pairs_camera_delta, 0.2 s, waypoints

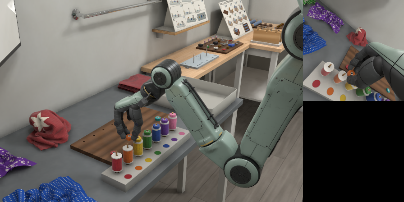R -74 107 1127, -1 91 42, -82 -25 51, 16, tips 19 36 149, 31 70 151, 8 72 150, -13 52 67. Base. Camera 701, 1 -91 -41

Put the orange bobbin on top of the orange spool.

position x=+1 y=+2 z=-2 rotation rx=-0.5 ry=+0.1 rz=-0.4 grip=-15 thumb thumb_x=+2 thumb_y=+12 thumb_z=-3 index index_x=-1 index_y=-7 index_z=-2 middle middle_x=-1 middle_y=-4 middle_z=-1 ring ring_x=+0 ring_y=-1 ring_z=+1 | base forward=+0 left=+0 turn_left=+0.0
